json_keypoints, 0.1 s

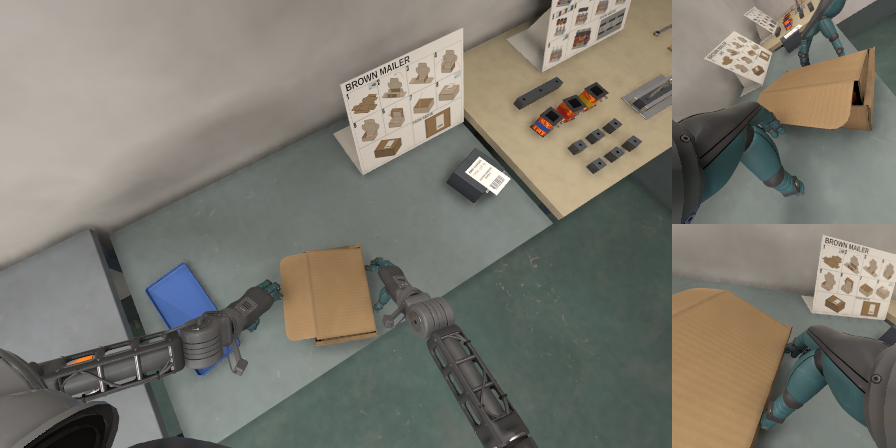R 399 8 855, -20 31 -93, 84 54 0, 96, tips 15 -11 123, 21 104 125, 4 105 125, -13 105 122. L 222 224 893, 1 1 -100, -98 18 -1, 80, tips 15 1 124, 20 -93 126, 4 -94 125, -13 -95 121. Base. Head 26 69. Camera 210 25 1737, 33 16 -93, 44 -90 0
{"right": {"points": [423.0, -29.7, 966.5, 350.4, -23.6, 854.9, 447.9, 39.2, 855.1], "thumb": [15.3, -10.6, 123.5], "index": [20.6, 104.3, 124.7], "middle": [4.1, 104.8, 125.0], "ring": [-12.8, 104.8, 121.7]}, "left": {"points": [220.5, 223.3, 1013.3, 172.9, 232.9, 892.8, 270.8, 215.1, 893.8], "thumb": [15.2, 1.3, 124.4], "index": [20.1, -92.8, 125.6], "middle": [4.4, -93.8, 125.2], "ring": [-12.5, -94.8, 121.4]}, "base": [0.0, 0.0, 0.000], "head": [0.452, 1.199]}

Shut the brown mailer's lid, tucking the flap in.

{"right": {"points": [422.7, -29.6, 966.4, 350.1, -23.6, 854.8, 447.6, 39.3, 855.0], "thumb": [15.4, -10.5, 123.5], "index": [20.8, 103.5, 125.1], "middle": [4.3, 105.3, 125.3], "ring": [-12.8, 105.0, 121.7]}, "left": {"points": [227.5, 213.8, 1009.3, 179.4, 223.1, 888.8, 278.4, 204.9, 889.9], "thumb": [15.2, 1.6, 124.5], "index": [21.9, -95.3, 125.3], "middle": [4.4, -93.9, 125.2], "ring": [-12.5, -95.0, 121.2]}, "base": [0.1, -0.1, 0.000]}
